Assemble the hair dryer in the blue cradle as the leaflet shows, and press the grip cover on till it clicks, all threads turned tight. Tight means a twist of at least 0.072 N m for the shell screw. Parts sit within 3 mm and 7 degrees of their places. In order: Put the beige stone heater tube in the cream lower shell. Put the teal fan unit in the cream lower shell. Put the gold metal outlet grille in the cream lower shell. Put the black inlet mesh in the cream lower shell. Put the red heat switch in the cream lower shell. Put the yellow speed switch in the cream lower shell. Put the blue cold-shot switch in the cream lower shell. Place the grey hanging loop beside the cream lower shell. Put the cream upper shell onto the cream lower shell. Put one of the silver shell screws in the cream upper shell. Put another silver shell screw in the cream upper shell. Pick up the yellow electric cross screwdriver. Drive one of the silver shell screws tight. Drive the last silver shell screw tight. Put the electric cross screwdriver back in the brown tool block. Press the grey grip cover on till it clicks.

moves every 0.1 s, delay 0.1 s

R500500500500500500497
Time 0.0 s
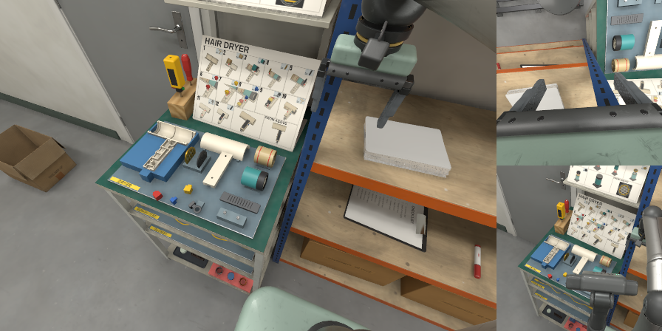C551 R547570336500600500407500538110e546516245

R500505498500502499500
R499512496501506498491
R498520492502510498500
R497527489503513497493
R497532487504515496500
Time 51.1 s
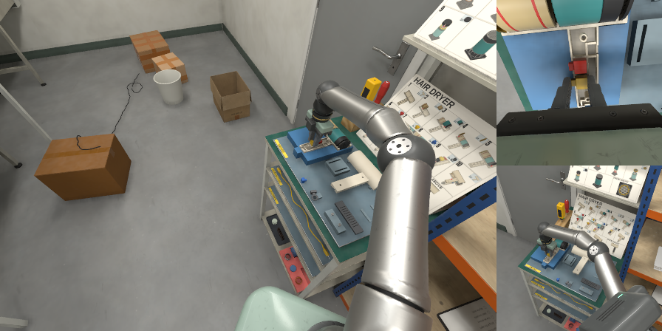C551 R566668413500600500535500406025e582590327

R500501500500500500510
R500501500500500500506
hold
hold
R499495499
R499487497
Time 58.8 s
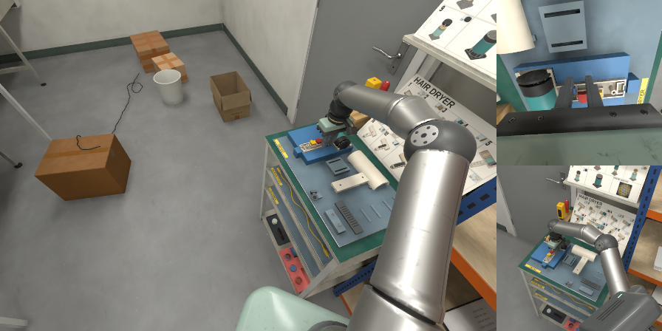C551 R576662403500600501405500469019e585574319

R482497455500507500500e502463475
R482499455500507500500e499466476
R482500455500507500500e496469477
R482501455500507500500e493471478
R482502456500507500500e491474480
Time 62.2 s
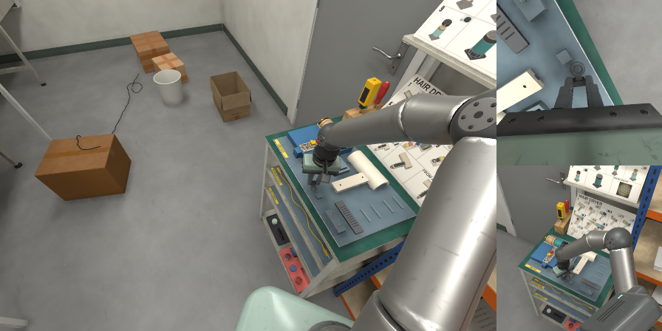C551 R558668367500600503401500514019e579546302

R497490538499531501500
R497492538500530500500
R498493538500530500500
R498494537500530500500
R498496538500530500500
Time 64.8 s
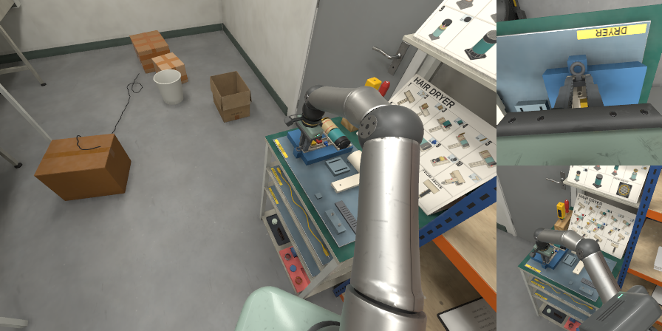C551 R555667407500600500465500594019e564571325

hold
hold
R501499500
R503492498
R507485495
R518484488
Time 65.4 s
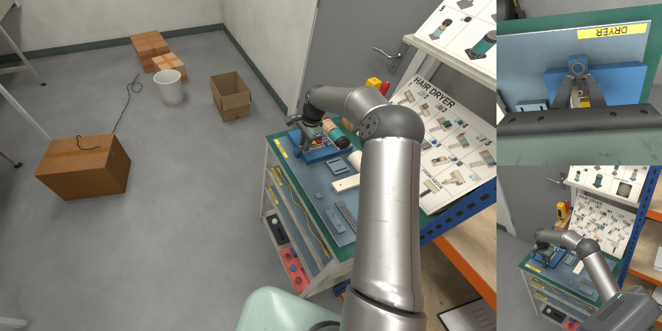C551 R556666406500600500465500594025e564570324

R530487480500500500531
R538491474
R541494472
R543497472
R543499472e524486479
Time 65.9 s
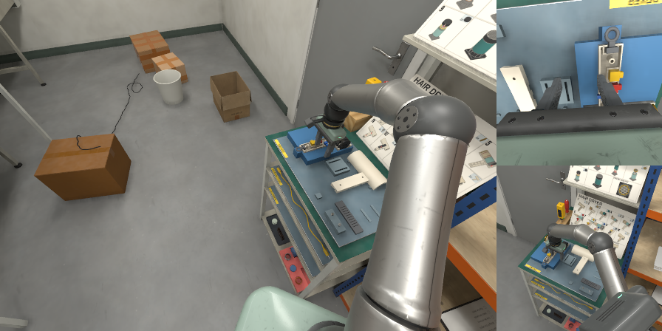C551 R573660395500600500465500594056e573559315

R542500471e524488479
R542500471e521490480
R540501473e519492482
R538502475e518494483
R530502480
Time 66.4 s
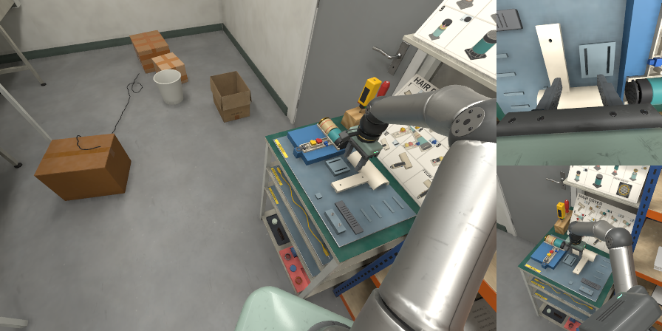C551 R596660379500600500465500594056e585552304

R520501486
R509500493
hold
hold
hold
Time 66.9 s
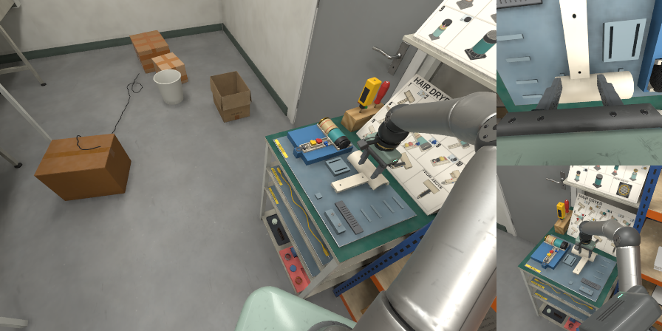C551 R605661373500600500465500594056e590551300

hold
R501510500
R501519501
R500525501
R500525500
R500521500
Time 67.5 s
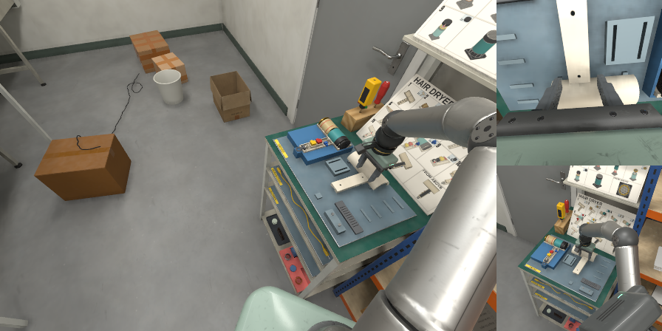C551 R606668373500600500465500594056e591554303

R500514500
R500507500
hold
hold
R500500500500500500475
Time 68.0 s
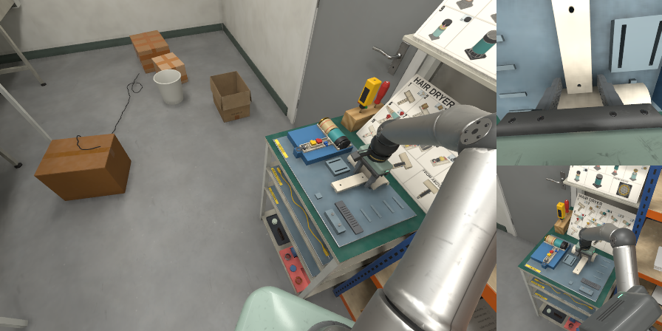C551 R606674373500600500465500594056e591558305

R500500500
hold
hold
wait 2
R500489501500500500490
R499477503
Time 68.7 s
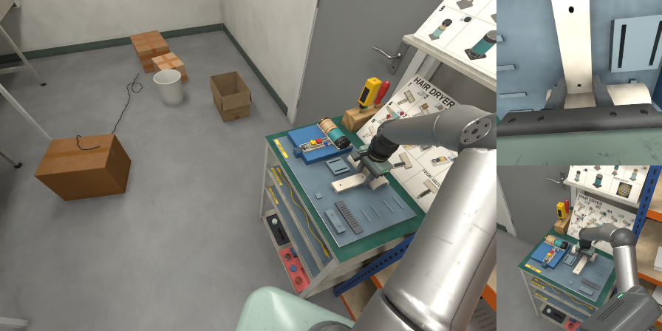C551 R606674373500600500465500594039e591558305

R495467509
R490463517e492491497
R484468527
R481477536
R477487542
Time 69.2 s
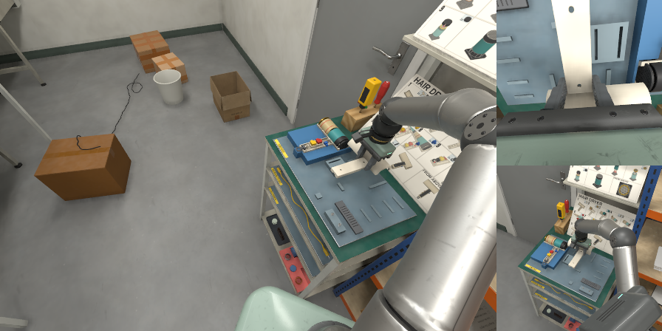C551 R602658381500600500465500594039e587553304

R476495543
R476503543
R476508543
R478512541
R480514536
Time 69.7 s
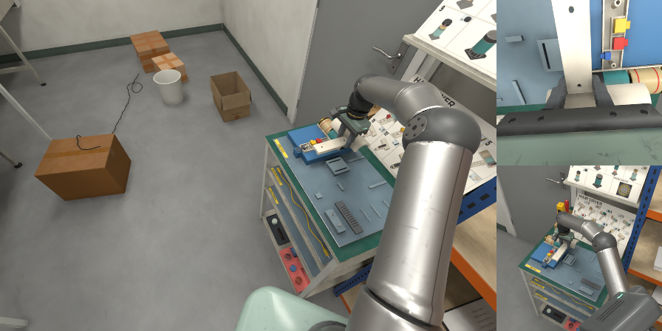C551 R588656404499600499465500594039e578568319

R486515526
R492514515
R497508506
hold
hold
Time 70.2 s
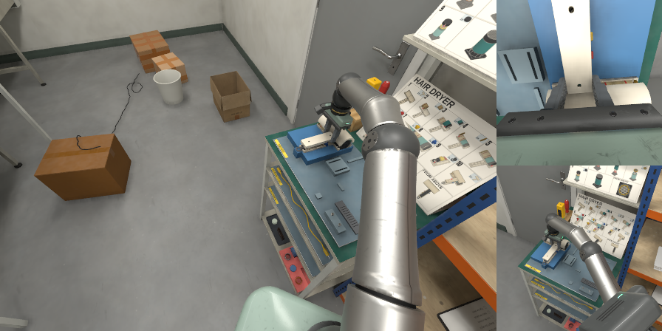C551 R582663416500600500465500594039e572585328

hold
R500500500
R500502500
R500504501
R500505501
R500505500
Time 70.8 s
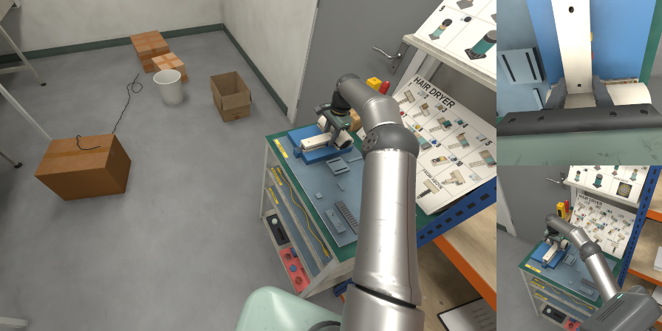C551 R582664416500600500465500594039e572585329

R500505500
R500505500
R500504500
R500504500
R500503500
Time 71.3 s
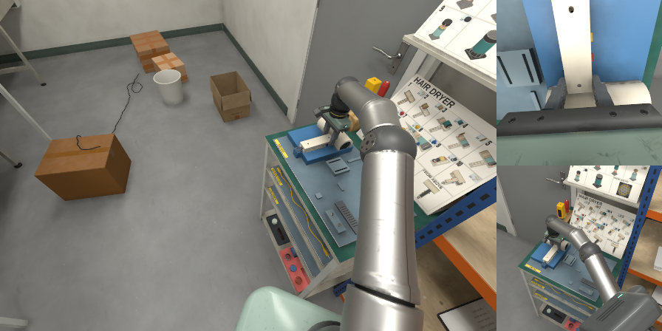C551 R582666416500600500465500594039e572586329

hold
hold
R500501500500500500510
hold
hold
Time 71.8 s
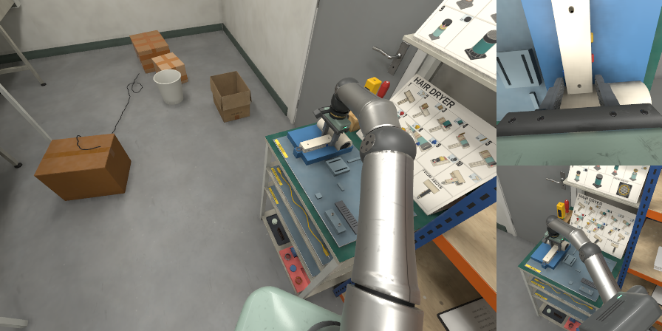C551 R582667416499600500465500594049e572587329

hold
R500495499
R500487498
R499482489
R496483473e510455480
R494486460500500500473e511446472
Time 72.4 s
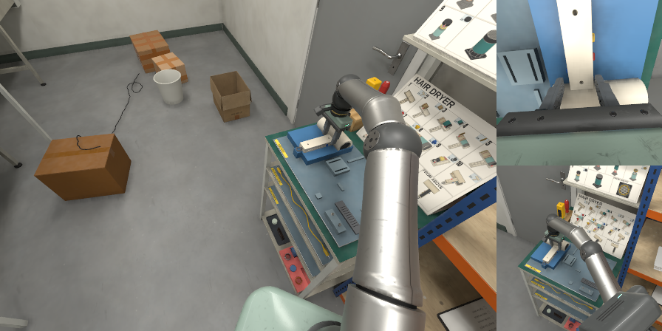C552 R582663414499600500465500594049e573581327

R493490453e508448469
R492494450499500500500e505454469
R492497449
R492499449
R492499449
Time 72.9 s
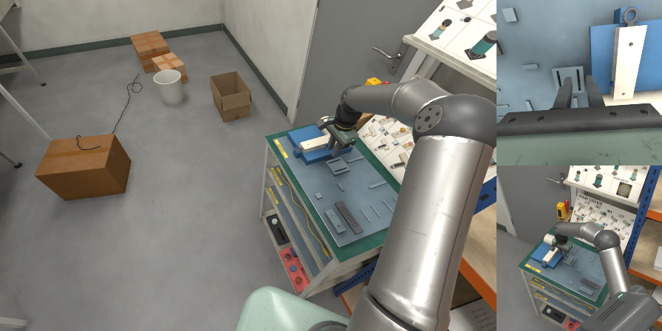C551 R578658389500600500465500594022e576554311

R492500449
R492501449
R492501449
R492501449500500500500e495478472
R492502451e495481473
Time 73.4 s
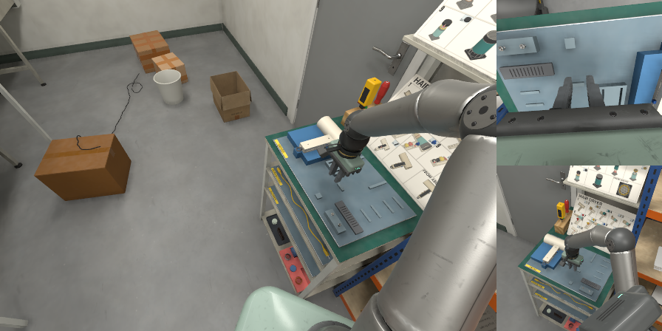C551 R573658361500600500465500594022e573538295

R493502452
R493502459
R495502470
R498501483
R499500493
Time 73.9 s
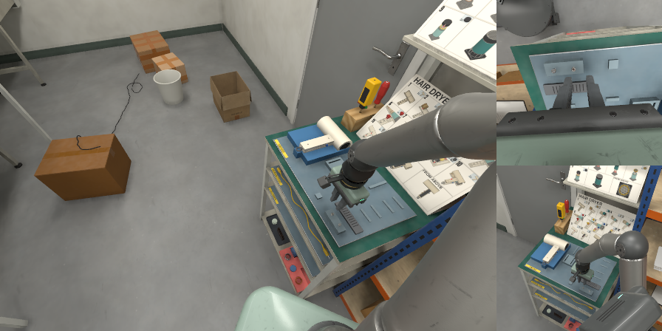C551 R570659337500600501465499594022e569529282

hold
hold
hold
hold
R500508500
R500517500
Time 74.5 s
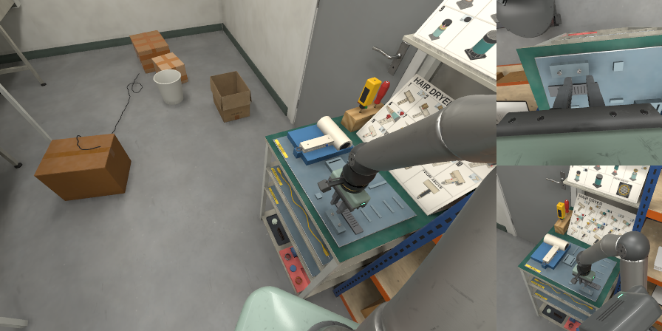C551 R569659336500600500465500594022e569528281

R501521500
R501521500
R500517500
R500512500
R500506500
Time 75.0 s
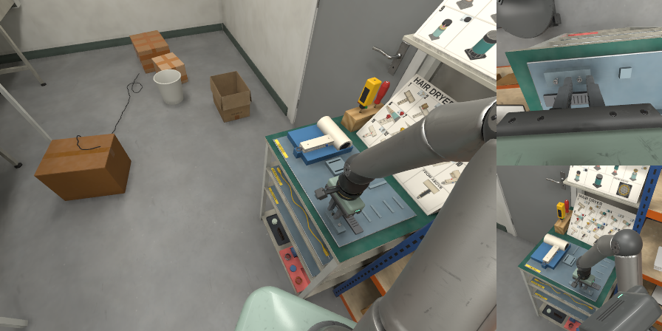C551 R569669335500600500465500594022e571533289

hold
hold
R500499500500500500486
hold
R500500500
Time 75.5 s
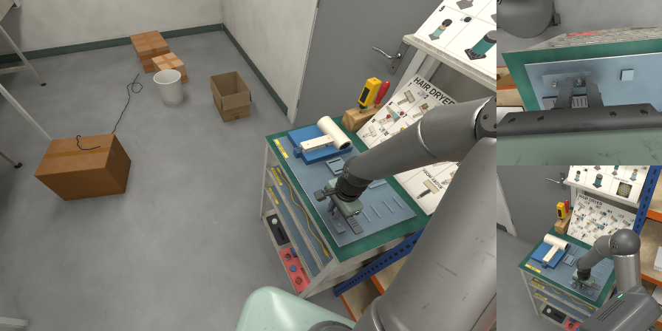C551 R569671336500600500465500594008e571534290

hold
R500500500500500500497
R500500500500500500506
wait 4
R500490501
R501480504
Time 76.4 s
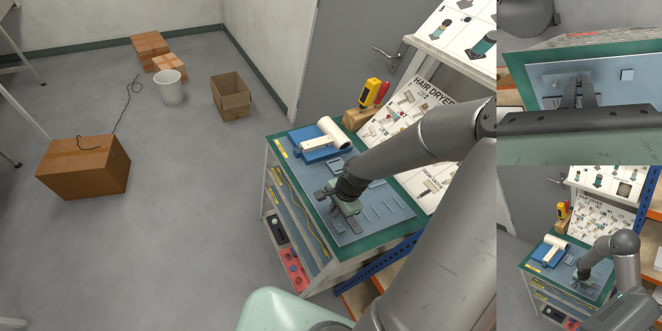C551 R569671336500600500465500594008e571534290

R503478517
R505481532e505503502
R507485544e508510512
R508488549e508515519
R508491552e507518524
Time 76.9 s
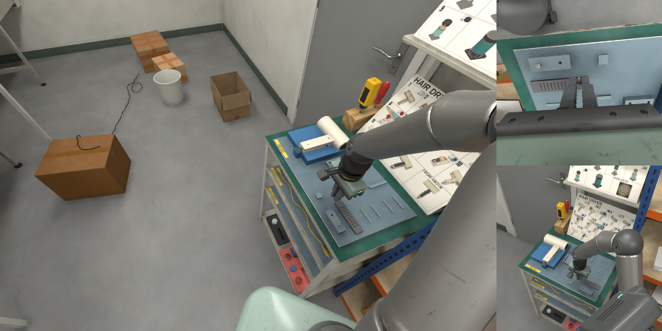C551 R572660348500600500465500594008e572534289

R508493553e507521526
R508495553e506524527
R508497553e504527528
R509498552e503530529
R509498552e502533530
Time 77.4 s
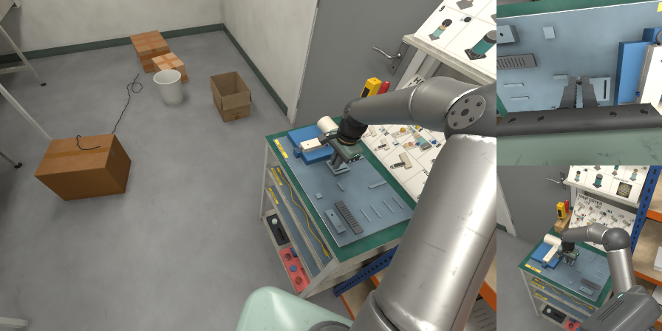C551 R576657377500600499465500594008e576546304

R508499553e500537531
R508501553e497543532
R508503551e494549532
R508504547
R506507534
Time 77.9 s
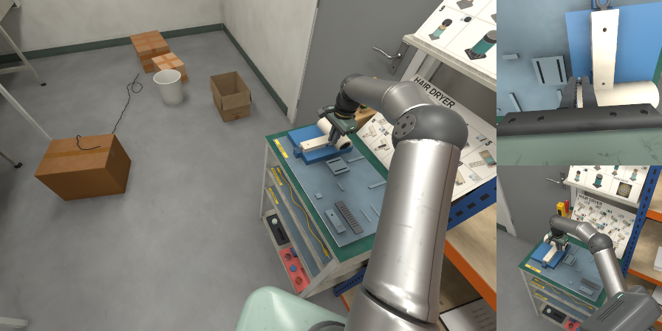C551 R580657406499600499465501594008e575569321

R503508520
R502504509
R501502503
hold
hold
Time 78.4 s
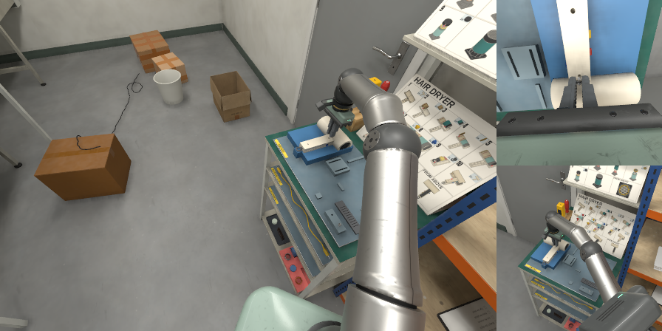C551 R582659417500600500465500594008e572584328

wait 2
R500501500
R500503500
R500504500
R500505500
R500505500
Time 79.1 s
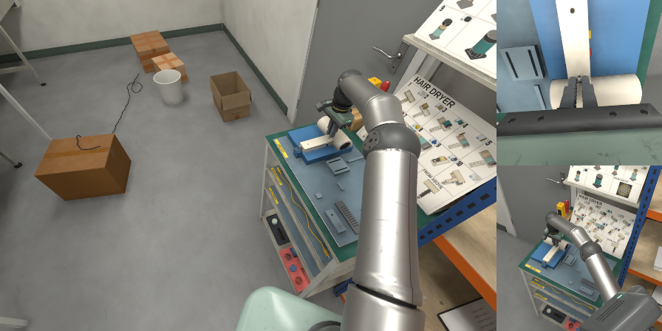C551 R582660417500600500465500594008e572584328

R500505500
R500504500
R500505500
R500504501
hold
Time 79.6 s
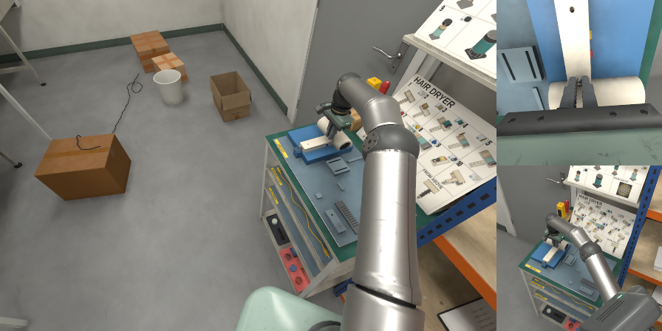C551 R582663417500600500465500594008e572585329

hold
R500500500500500500510
R500500500500500500508
hold
hold
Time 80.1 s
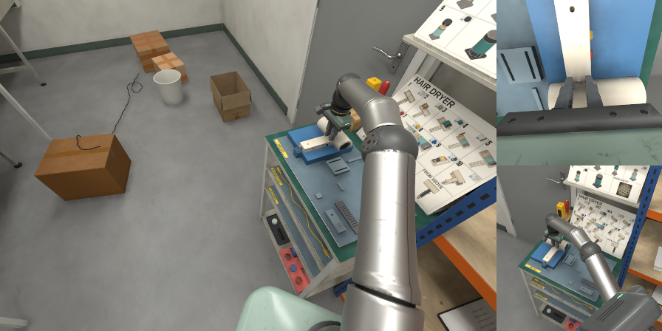C551 R582663417500600500465500594017e572586329

R500499500
R499493498
R499487493
R498486480
R497489466500500500506
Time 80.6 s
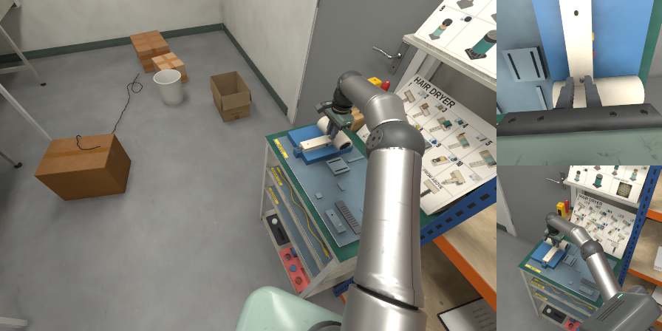C551 R582660414500600500465500594016e573582327

R496492456
R495495452
R495497450e507458469
R495499450e505464469
R494500450e501468471
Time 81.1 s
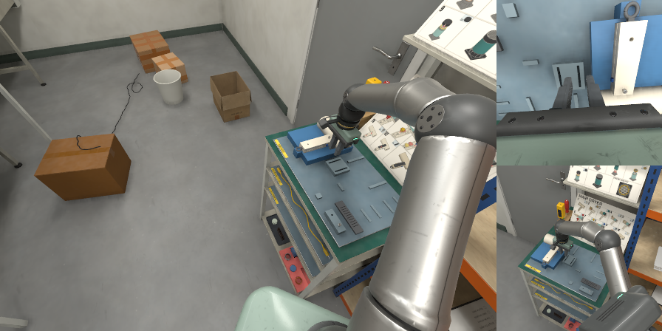C551 R580657389500600501465499594022e577556312

R494500450e499470471
R495500450e498473472
R495502450
R494502451
R495502451
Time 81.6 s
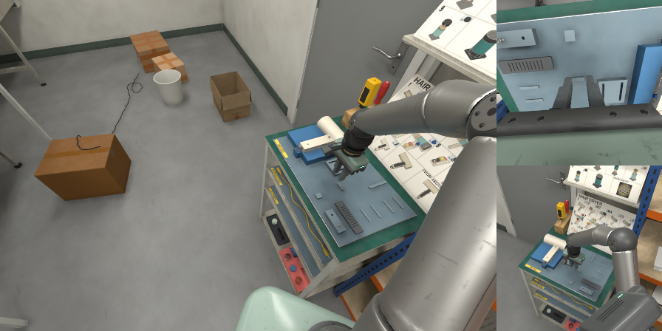C551 R576657362500600501465500594022e576540296

R495502450
R495502451
R495503453
R495503456
R496502465
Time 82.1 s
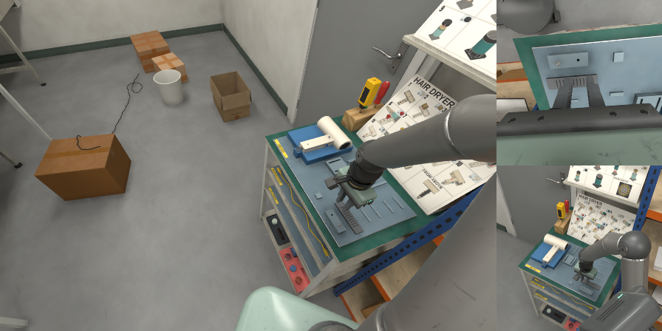C551 R574659335500600500465500594022e571529281

R498501477
R499501489
hold
hold
hold
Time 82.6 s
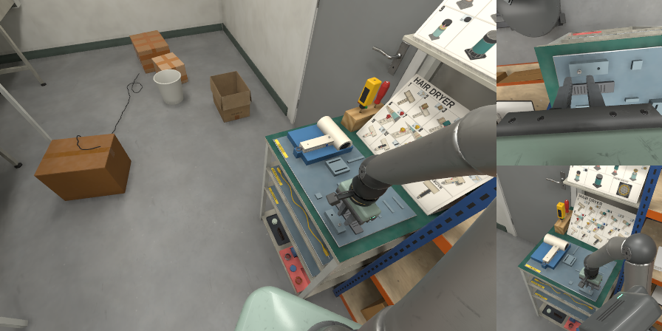C551 R573659326500600500465500594022e569526275

R500508500
R501516500
R501521500e510510516
R500521500
R500517500
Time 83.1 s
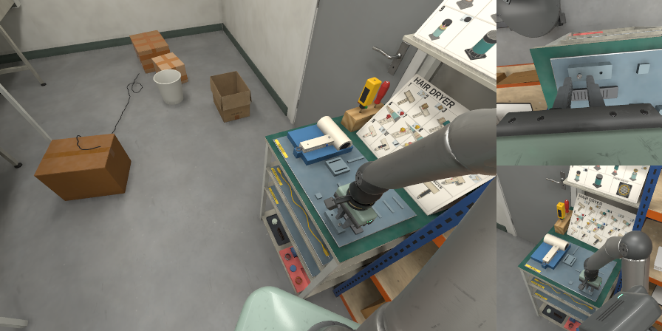C551 R573666326500600500465500594022e571529280

R500512501
R500506500
hold
hold
R501500500500499500485
hold
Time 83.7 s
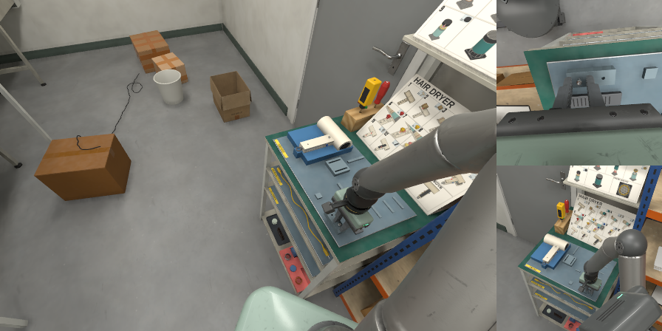C551 R573671326500600500465500594022e573532285

R500500500
hold
hold
hold
R500490501
R499480504
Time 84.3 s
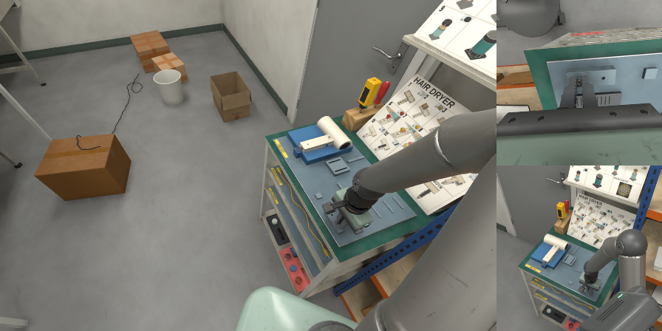C551 R573670326500600500464500593008e573532285

R497477518
R495480533
R493485545
R492489550
R491492552e503515525
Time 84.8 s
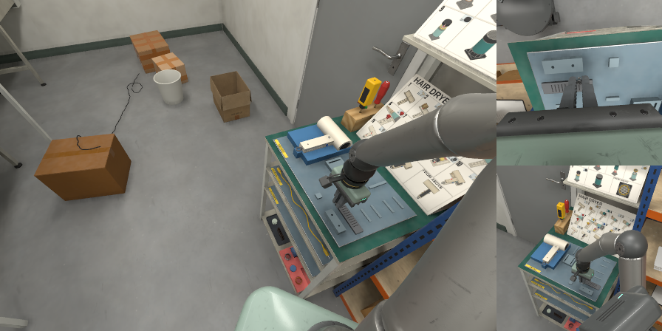C551 R571660342500600500465500594008e571530284

R491493552e503518527
R492495553e501520528
R491496554e499522530
R491497553e498524531
R491499553e497527531
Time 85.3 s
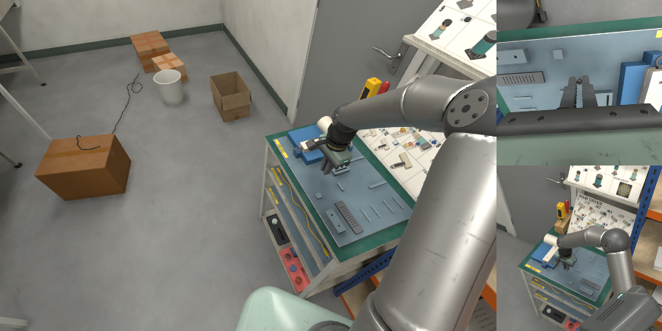C551 R566657372500600499465500593008e571541299

R492500553e495531532
R492501553e493534531
R492502551e491537531
R493504547e490538529
R495507534e492531522
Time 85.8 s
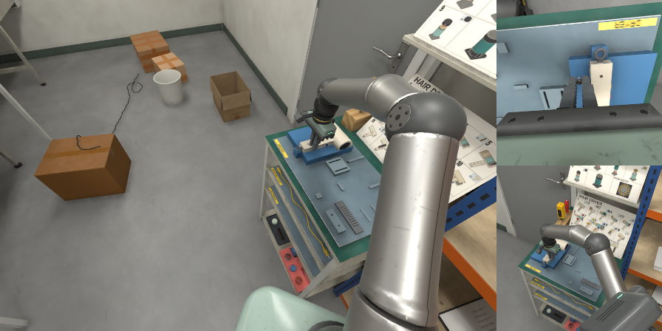C551 R561657400500600499465501593008e568559317

R497508521e495521514
R499505509
hold
R500500500
hold
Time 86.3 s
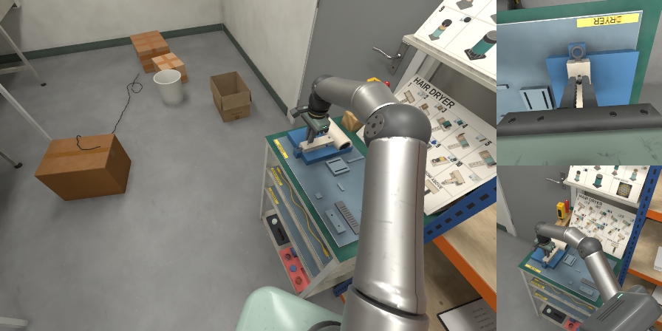C551 R560660408500600500464500593008e566569324

hold
R500502500500501500500
R501504500
R500505500
R500505500
R500505500
